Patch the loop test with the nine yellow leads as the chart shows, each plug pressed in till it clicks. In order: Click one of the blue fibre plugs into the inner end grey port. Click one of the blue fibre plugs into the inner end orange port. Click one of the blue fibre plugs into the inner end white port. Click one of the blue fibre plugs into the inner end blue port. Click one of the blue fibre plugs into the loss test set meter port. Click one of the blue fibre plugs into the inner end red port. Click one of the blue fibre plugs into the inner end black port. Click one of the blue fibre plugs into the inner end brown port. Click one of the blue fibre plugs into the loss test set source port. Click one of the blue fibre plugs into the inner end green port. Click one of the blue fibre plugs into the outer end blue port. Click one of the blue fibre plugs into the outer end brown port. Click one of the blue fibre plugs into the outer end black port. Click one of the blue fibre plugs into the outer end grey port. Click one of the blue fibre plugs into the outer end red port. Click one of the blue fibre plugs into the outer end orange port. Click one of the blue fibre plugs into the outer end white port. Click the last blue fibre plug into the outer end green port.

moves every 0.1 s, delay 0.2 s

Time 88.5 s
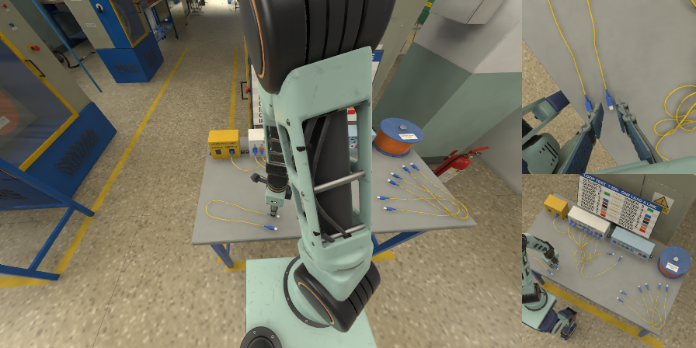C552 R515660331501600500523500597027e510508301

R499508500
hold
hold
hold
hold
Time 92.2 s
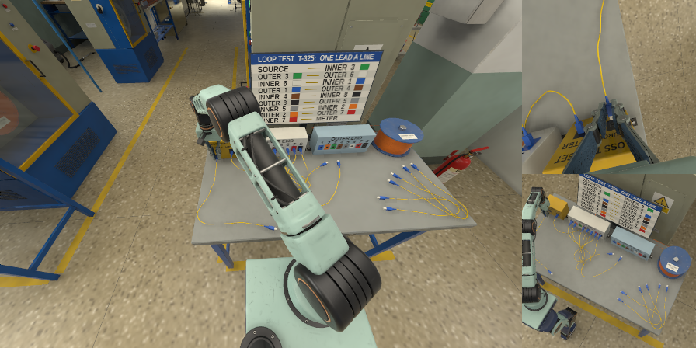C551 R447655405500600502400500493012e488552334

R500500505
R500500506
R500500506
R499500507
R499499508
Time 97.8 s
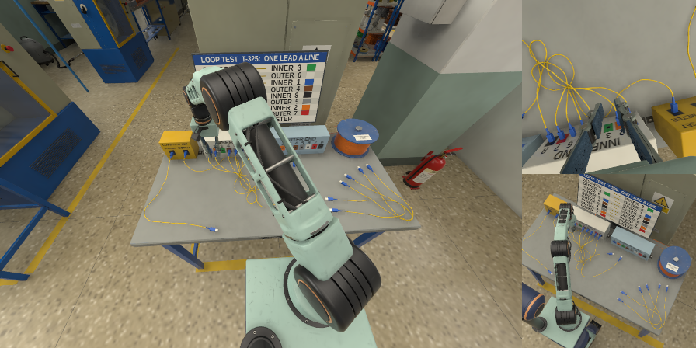C551 R447643396500600502400500493027e489538326

hold
hold
R501501483500509500500
R502503464500520500500
R502503447500531500500
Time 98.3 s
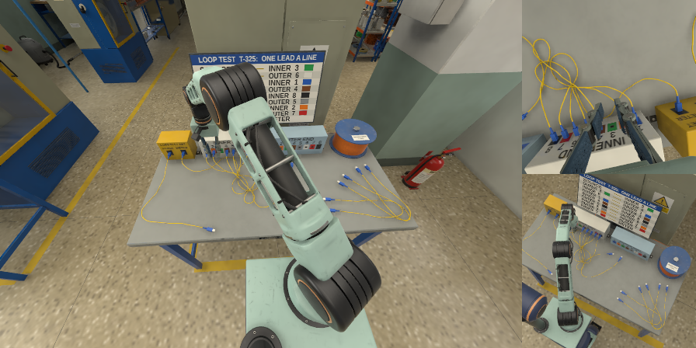C551 R447643396500600502400500493027e490538326

R503504439499539500500
R503504437499543500500
R503505434499548500500
R503505434499549500500
R504505436499549500500
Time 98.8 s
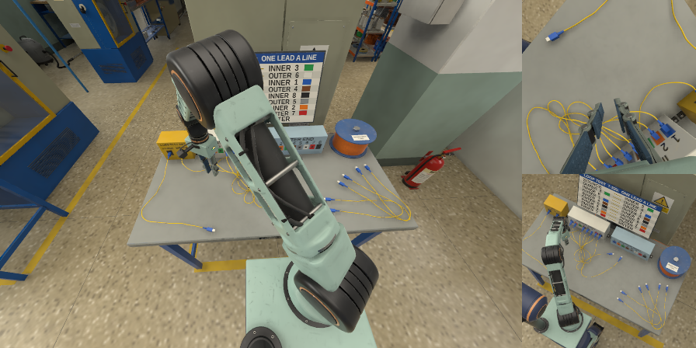C552 R449645369500600502413499550027e487523309

R504505437498547500500
R503504439498544500500
R503504446499537500500
R502504453499529499500
R502503464499521499500
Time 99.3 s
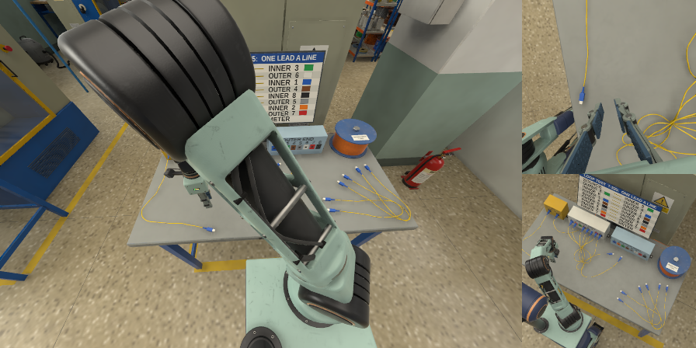C551 R451648334500600500485499599027e486513286

R501502473499515500500
R501501486500507500500
R500500496500502500500
hold
hold
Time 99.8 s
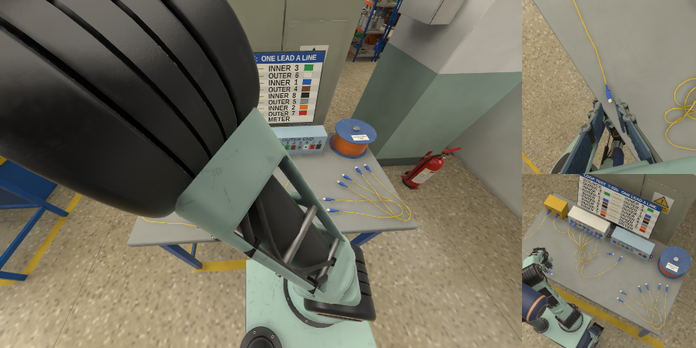C551 R452649317500600501521500598027e487510275

hold
R496516501500501500500
R493532502500502500500
R493538502499502499500
R495533501
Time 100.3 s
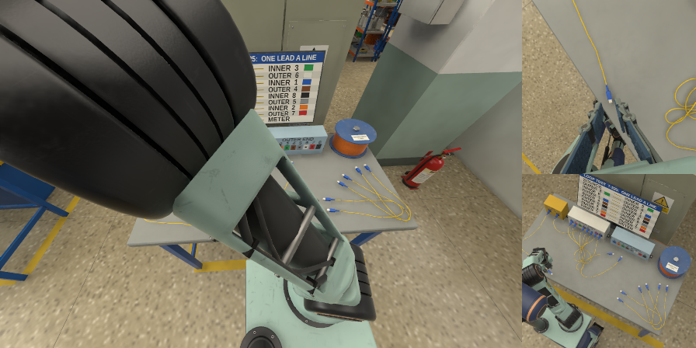C551 R450653317500600500523500597027e481514277

R499525500500501501500
R500516500501501501473
R500508500
hold
hold
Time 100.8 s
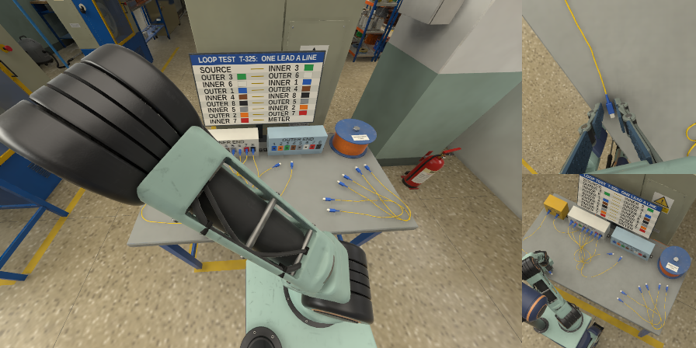C552 R449667317500600500525500597027e474521282

hold
hold
hold
hold
R500486500
